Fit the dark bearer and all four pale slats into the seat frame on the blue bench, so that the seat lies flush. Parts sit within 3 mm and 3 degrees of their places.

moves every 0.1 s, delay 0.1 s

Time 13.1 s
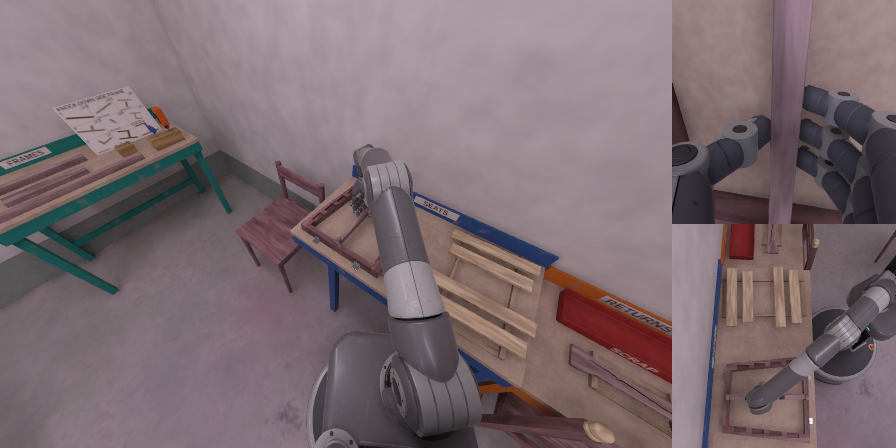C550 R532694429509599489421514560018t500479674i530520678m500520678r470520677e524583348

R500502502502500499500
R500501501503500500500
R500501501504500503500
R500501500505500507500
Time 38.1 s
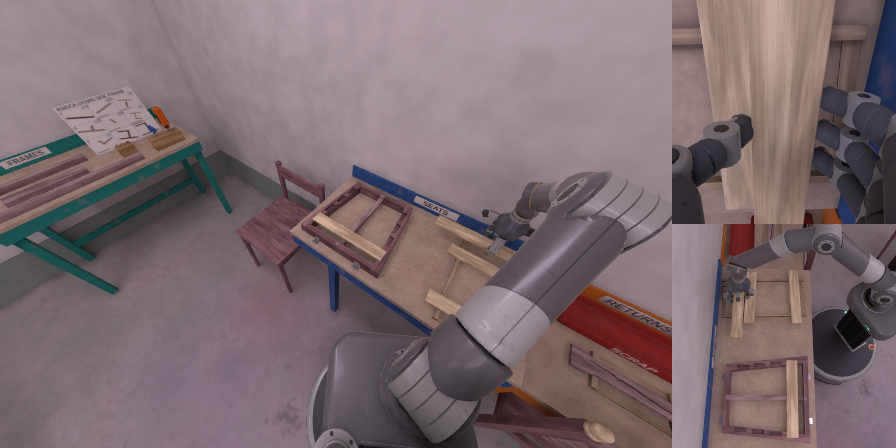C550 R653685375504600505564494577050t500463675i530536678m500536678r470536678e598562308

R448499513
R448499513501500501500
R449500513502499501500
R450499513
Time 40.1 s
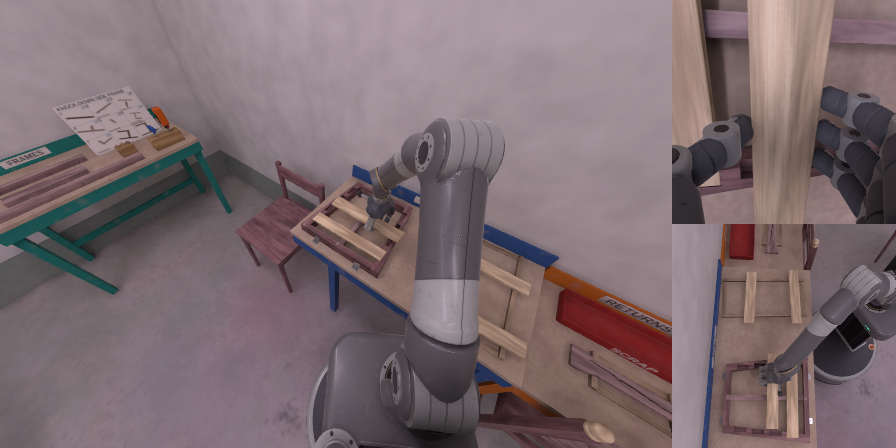C550 R538686406507599514562485577050t500463675i530536678m500536678r470536678e542548326

R483512504e490508508
R493512502e496507507
R499507500e500504504
Re501501501
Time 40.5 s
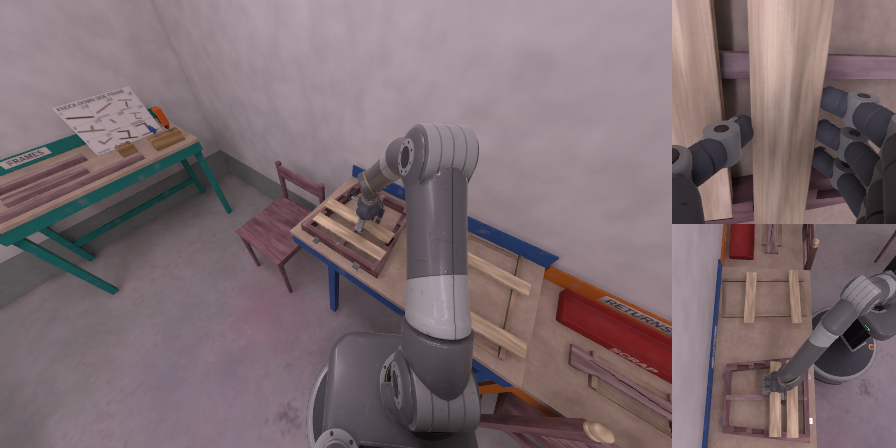C550 R531691408506599514562485577050t500463675i530536678m500536678r470536678e536552330

hold
hold
hold
R500501500501500500500
R500503499
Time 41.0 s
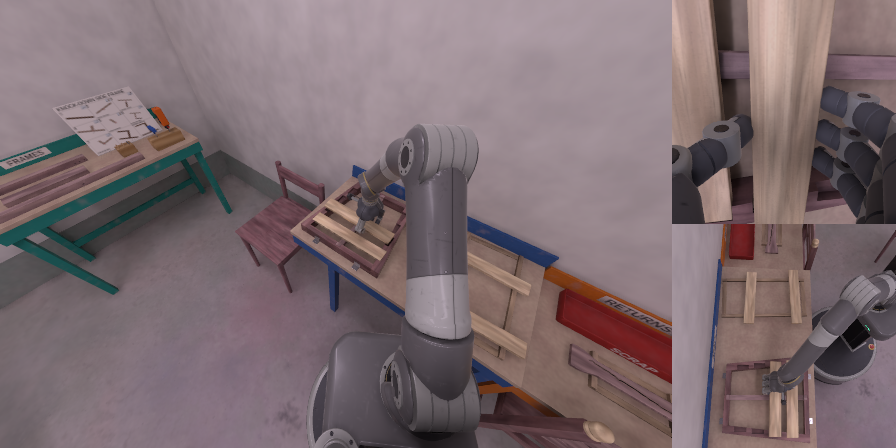C550 R531692408506599514562485577050t500463675i530536678m500536678r470536678e536552330

R500505499
R501505499
R502503499
R502501498500500499500
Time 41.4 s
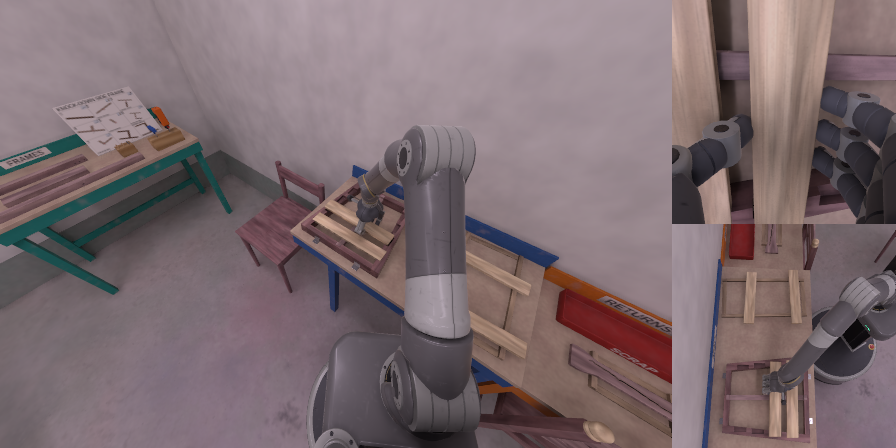C550 R531694408507599515562484577050t500463675i530536678m500536678r470536678e536553330

R502501498
R500502499499500498500
R499502499498500499500
R498501498498500501500
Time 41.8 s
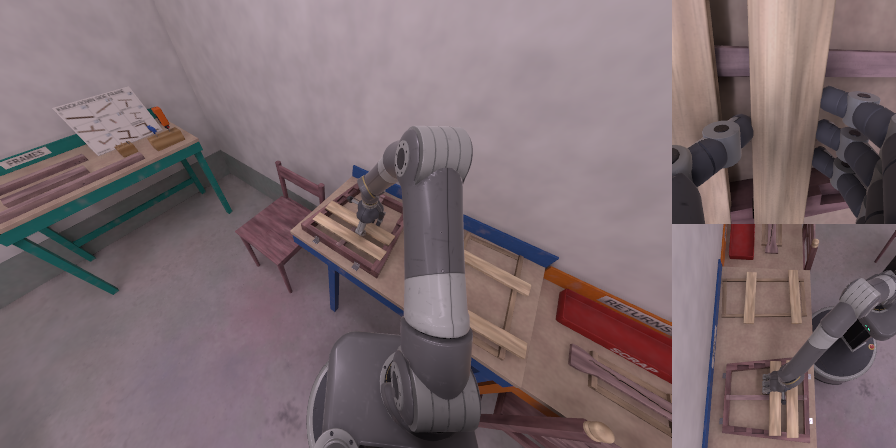C550 R532695407509599514561484577050t500463675i530536678m500536678r470536678e535554331

R499502499496500503500
R501504501494500505500
R501505502493500506500
R500505501
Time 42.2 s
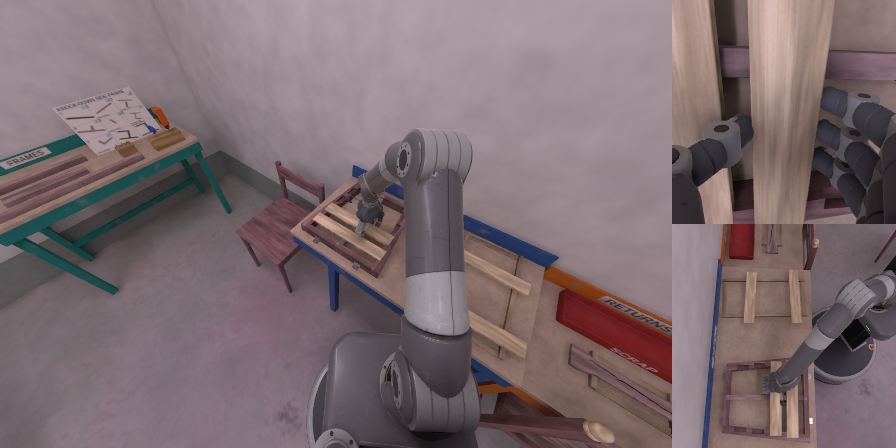C550 R531696407505600508562491578050t500463675i530536678m500536678r470536678e538557333

R500504501
R500503501
hold
R500500500
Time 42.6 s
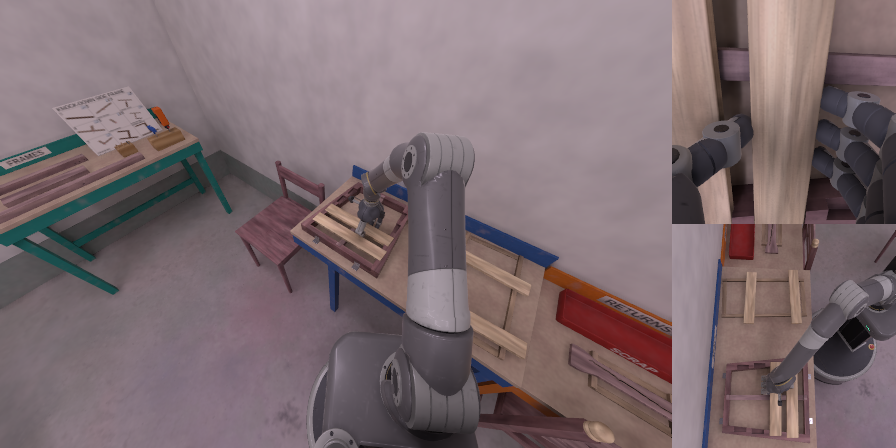C550 R532698408502600504562496578050t500463675i530536678m500536678r470536678e541560335

hold
hold
R500500500499500500500t500514497i500492499m500492499r500492499
Rt500501500i500499500m500499500r500499500
Rt500499500i500501500m500501500r500501500
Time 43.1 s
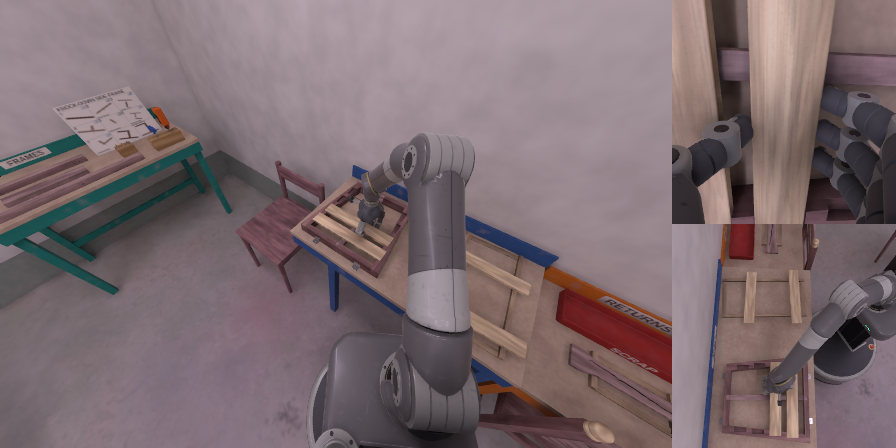C550 R531698408502600503562496578050t500463675i530536678m500536678r470536678e541560336

Rt500498500i500503500m500503500r500503500
R500500500
Rt500499500
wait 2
R500491500501500500500t500498500
R501480500502500501500
